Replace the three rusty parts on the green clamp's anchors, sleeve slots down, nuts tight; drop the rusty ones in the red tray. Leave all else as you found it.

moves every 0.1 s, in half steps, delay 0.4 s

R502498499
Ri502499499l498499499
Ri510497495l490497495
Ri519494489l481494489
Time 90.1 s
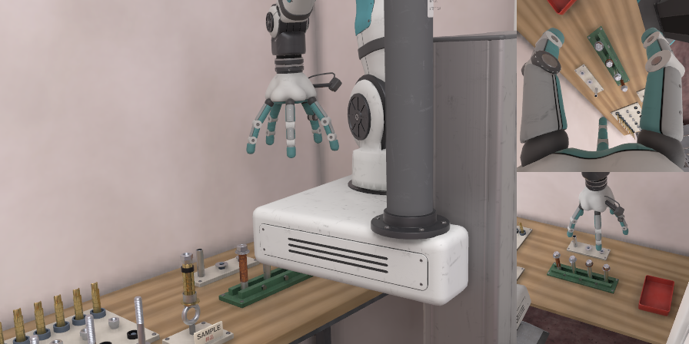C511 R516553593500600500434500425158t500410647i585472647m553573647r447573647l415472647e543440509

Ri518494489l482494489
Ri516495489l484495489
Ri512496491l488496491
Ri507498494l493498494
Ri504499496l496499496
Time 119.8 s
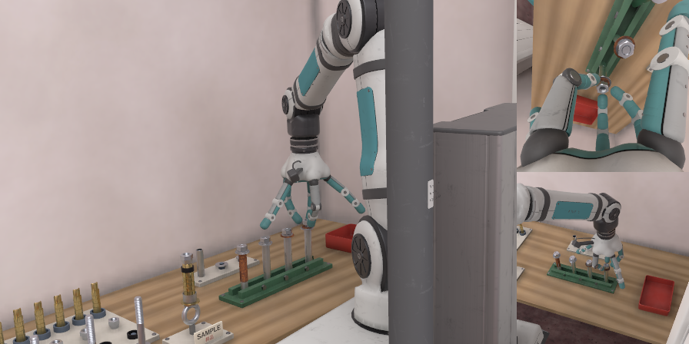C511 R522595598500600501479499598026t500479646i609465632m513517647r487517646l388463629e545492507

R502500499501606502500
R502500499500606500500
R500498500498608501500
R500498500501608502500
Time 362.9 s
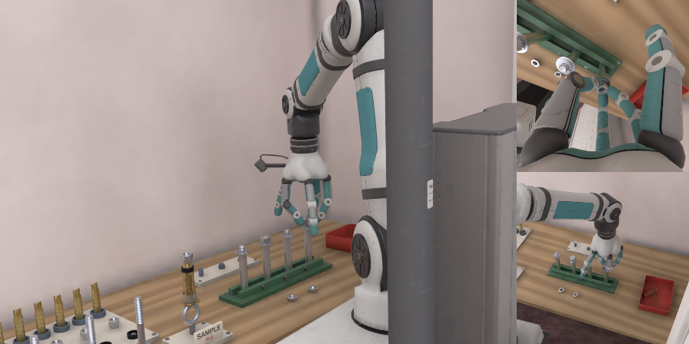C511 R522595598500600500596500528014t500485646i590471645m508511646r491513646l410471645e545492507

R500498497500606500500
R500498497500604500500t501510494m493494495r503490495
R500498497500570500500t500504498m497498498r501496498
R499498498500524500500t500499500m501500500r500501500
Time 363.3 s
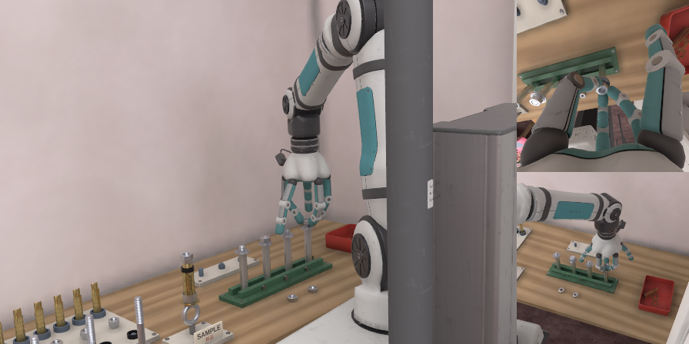C511 R522595598500600500591500459014t500484646i590471645m508511646r491513646l411471645e545492507

R499498498500468500500
R500498500500420500500t500499500m500501500r499500500
R502498499500398500500r499500500
R502498499500394500500t500498499m501501499r498502499
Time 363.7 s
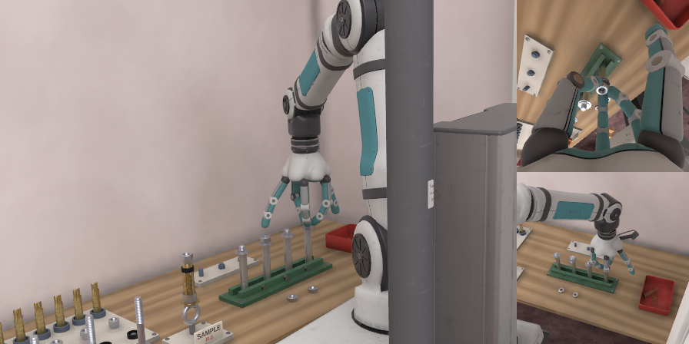C511 R522595598500600500543500410015t500484646i590471645m509512646r491513646l411471645e545492507

R500498500500394500500t500497500m503501499r498503500
R500500500500392500500m503501499
R502500499500392500500t500499500i504499498m502502500l496499498
R502498499500394500500i513496492l487496492
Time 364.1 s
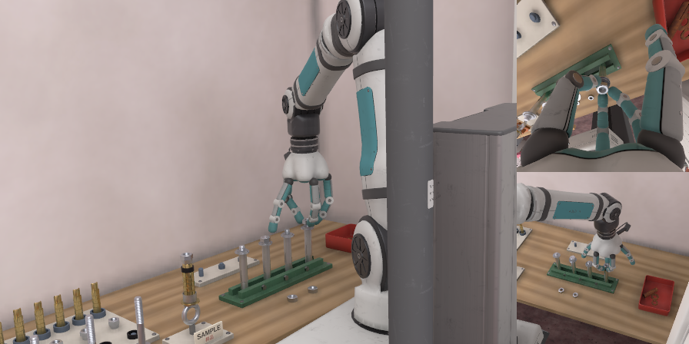C511 R522595598500600500585500448019t500482647i590471645m509514647r489514647l411471645e545492507

R502498499500394500500t500499500i516495489l487496492
R502500499498392501500i516495489m500501500l487496492
R502500499498392501500i511496492l489496492
R500498500500394500500i507497494l490497492
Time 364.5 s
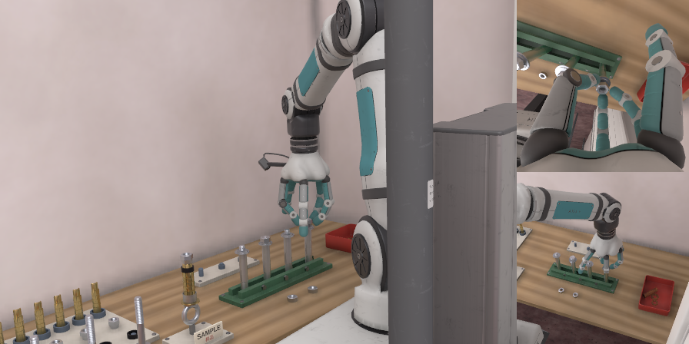C511 R522595598501600500597499525024t500480646i591471645m512516646r488517646l409471644e545492507

R500498500500394500500i504498496l493498494
R502498499500394500500
R502500499500394500500l498499498
R502500499500392500500i501500499
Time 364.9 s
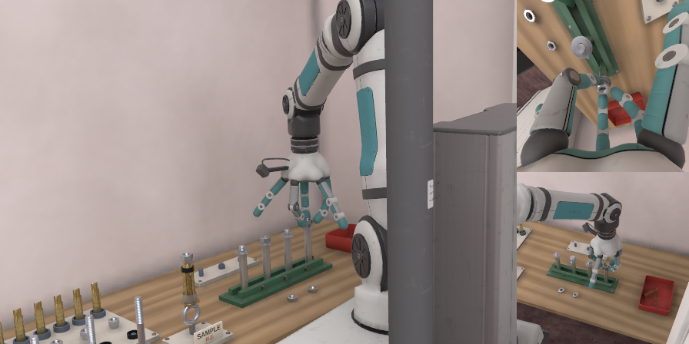C511 R522595598500600500549500587025t500479646i609465632m512517646r488517646l393465634e545492507

R502498499500392500500
R502498499500394500500
R502498499500394500500
R500500500500394500500
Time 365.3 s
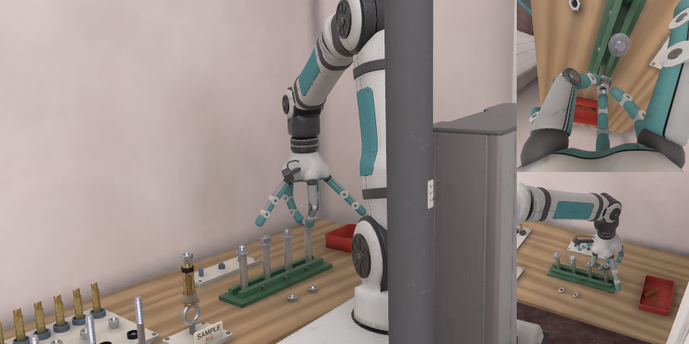C511 R522595598500600500482500598026t500479646i612463630m512517646r488517646l388464630e545492507

R500500500500394500500
R502498499500392500500
R502498499500392500500
R502498499500394500500
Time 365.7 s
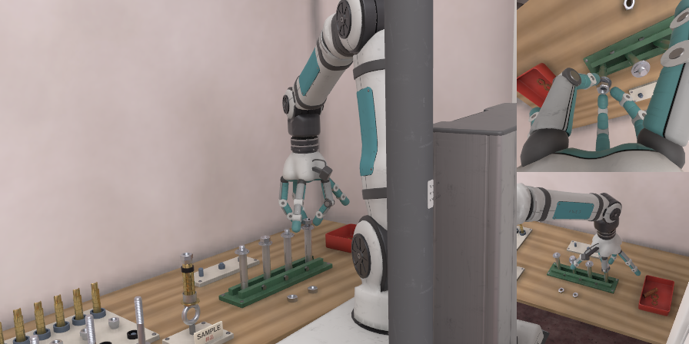C511 R522595598500600500411500546026t500479646i612463629m512517646r488517646l387463629e545492507

R500498500500394500500
R500498500500394500500
R502500499500392500500
R502500499501392502500t500503500m499498500r502498500
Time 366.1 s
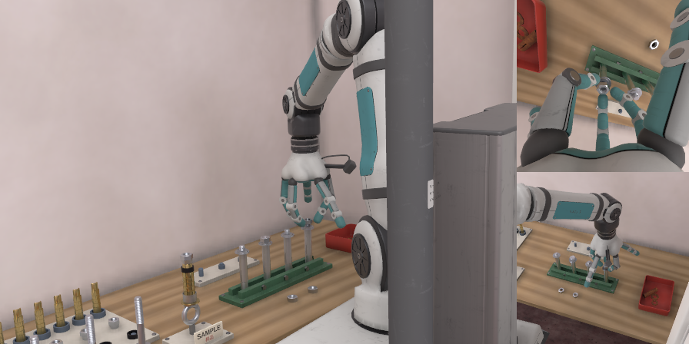C511 R522595598500600500405500468026t500479646i612463629m512517646r488517646l387463629e545492507

R502498499501394502500t500505500m498497500r503496500
R502498499500414500500
R502498499500456500500t500505500m497497500r503496500
R502500499500488500500t500504500m497496500r501500500
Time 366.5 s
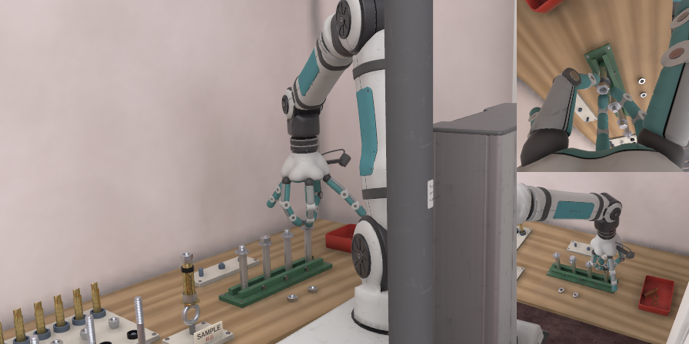C511 R522595598500600500457500410026t500479646i612463629m512517646r488517646l387463629e544492508

Rt500502499m499499499r502498499
Rt500506496i497501503m497495497r505494496l504501503
R500500500500520500500t500510493i495502504m495492494r507491493l506502505
R500498500500562500500t500508495i494502505m496494496r506493495l506502505
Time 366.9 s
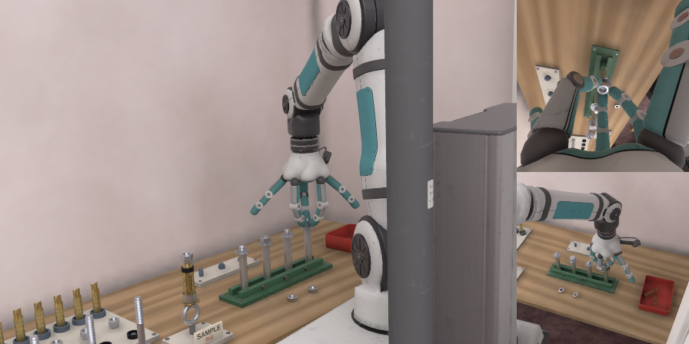C511 R522595598500600500505500400018t500484647i612463629m510515647r489514647l387463629e545492507

R503498500500594500500i494502505m495494496l506502505
R503498500500606500500t500509495i494502505m493494495r505493496l506502505
R502498499500608500500t500510494i494502504m492492494r506491494l506502504
R502498499502608499500i494502504l506502504
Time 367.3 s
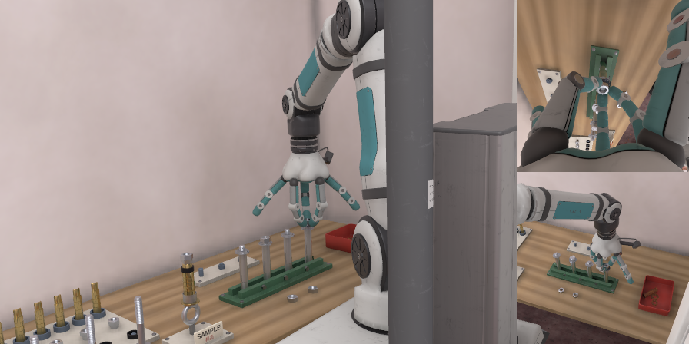C511 R522595598500600500493500400016t500485646i609465632m511513646r491513646l391465633e545492507

R502498499502608499500i494502504l506502504
R502498499500606500500i493502504l507502504
R503498500500606500500i493502504l507502504
R503498500500608500500i494502504l507502504
